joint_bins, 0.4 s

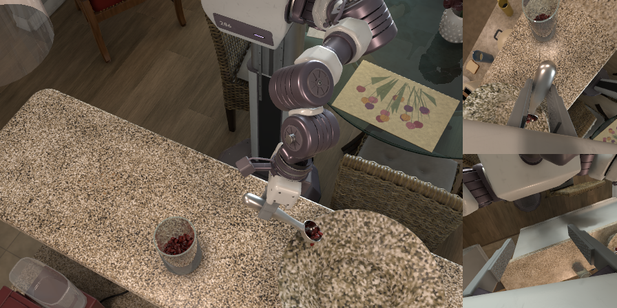R joints 162 22 -113 91 77 108 -38, 242 -56 368, -7 18 -98, 5 98 18, 104. L joints 136 28 -139 57 -67 51 -130, 647 316 170, 29 -22 -93, -91 -35 -21, 26. Torso joints 925. Camera 1022 496 1058, -44 -28 -85, -47 88 -5

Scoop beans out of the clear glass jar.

128 128 126 129 131 128 130 255 120 179 147 115 137 141 97 0 129
